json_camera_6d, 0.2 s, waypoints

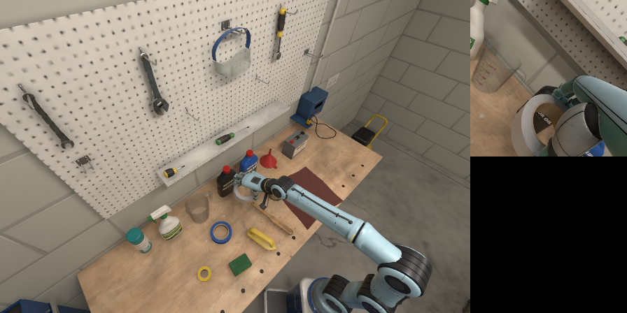R 55 171 1084, -12 45 88, -80 -57 18, 110, tips 18 -1 150, 25 126 146, 5 127 147, -15 121 145, -33 120 124. Camera 1140, 1 -64 -77
{"arm": {"position": [0.055, 0.171, 1.084], "rotation": [-0.583, 0.689, -0.431, -0.804, -0.565, 0.183], "gripper": 0.110, "thumb": [0.018, -0.001, 0.150], "index": [0.025, 0.126, 0.146], "middle": [0.005, 0.127, 0.147], "ring": [-0.015, 0.121, 0.145], "little": [-0.033, 0.120, 0.124]}}

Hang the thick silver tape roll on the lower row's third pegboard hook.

{"arm": {"position": [0.078, 0.117, 1.054], "rotation": [-0.550, 0.746, -0.375, -0.813, -0.581, 0.039], "gripper": 0.094, "thumb": [0.019, 0.014, 0.152], "index": [0.025, 0.116, 0.149], "middle": [0.005, 0.125, 0.147], "ring": [-0.015, 0.121, 0.145], "little": [-0.033, 0.122, 0.123]}}
